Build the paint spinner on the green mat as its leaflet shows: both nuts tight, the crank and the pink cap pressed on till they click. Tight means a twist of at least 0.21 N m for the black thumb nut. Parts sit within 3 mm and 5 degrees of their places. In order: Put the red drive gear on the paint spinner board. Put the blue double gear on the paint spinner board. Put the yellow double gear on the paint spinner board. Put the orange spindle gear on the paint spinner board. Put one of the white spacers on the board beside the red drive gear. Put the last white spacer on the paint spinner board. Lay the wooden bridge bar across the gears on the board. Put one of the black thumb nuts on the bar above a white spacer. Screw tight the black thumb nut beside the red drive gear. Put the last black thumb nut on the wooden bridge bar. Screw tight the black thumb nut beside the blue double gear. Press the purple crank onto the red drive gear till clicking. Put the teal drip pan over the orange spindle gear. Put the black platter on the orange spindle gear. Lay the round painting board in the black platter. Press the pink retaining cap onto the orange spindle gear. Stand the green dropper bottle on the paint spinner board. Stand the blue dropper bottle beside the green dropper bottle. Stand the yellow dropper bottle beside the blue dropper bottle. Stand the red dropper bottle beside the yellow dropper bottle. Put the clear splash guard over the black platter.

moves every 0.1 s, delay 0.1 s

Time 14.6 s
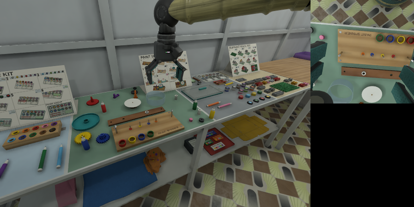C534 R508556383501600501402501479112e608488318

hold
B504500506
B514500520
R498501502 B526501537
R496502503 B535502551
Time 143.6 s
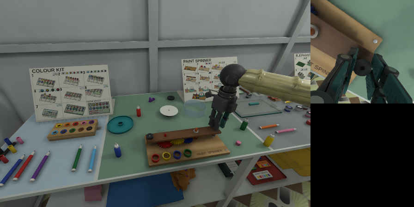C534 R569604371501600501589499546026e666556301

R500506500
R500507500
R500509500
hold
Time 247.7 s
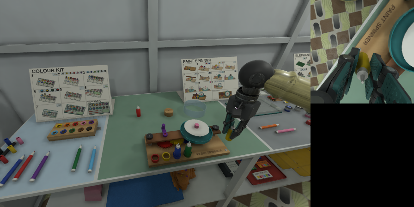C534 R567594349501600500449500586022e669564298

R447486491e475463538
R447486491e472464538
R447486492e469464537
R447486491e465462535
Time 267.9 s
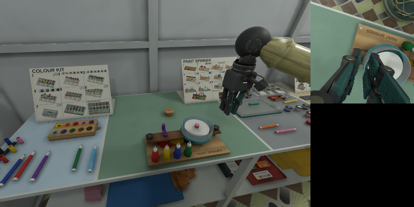C534 R569572359500600501402500482015e667558301

hold
hold
hold
R499500500500500500540
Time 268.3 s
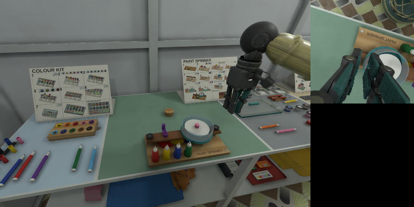C534 R570572358500600501402500482015e667558301

R499500500500500500540
R499500500500500500540
R499499499500500500540
R500499499500500500540
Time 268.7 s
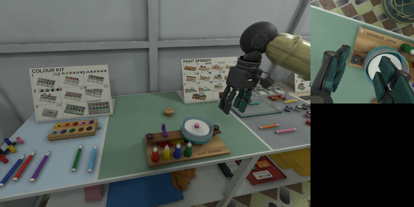C534 R570572358500600500402500482062e667558301

R500500500500500500540
R499500500500500500518
hold
hold
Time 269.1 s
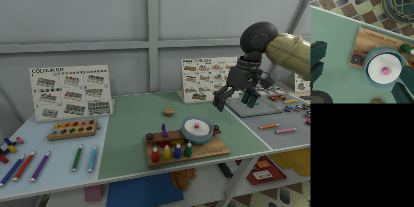C534 R570572358500600500402500482112e667558301

hold
hold
hold
hold
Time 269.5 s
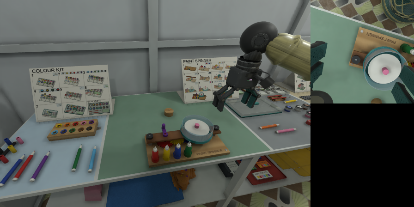C534 R570572358500600500402500482112e667558301

hold
hold
hold
hold
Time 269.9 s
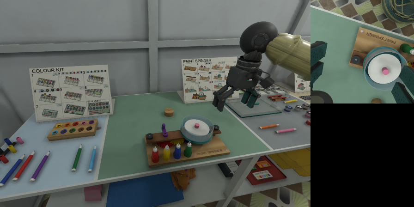C534 R570572358500600500402500482112e667558301

done
